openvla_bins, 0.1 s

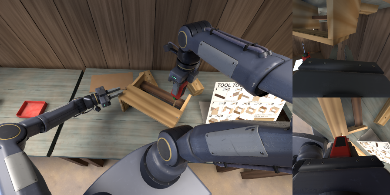R 132 -37 552, 1 56 83, 71 -59 39, 42. L -155 -38 795, 87 -35 35, -49 -73 47, 22. Base. Head -38 56. Camera 832, 0 -56 -83

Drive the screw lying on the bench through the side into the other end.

110 119 135 128 128 128 74 120 135 122 132 116 137 50 128 128 128 128 128
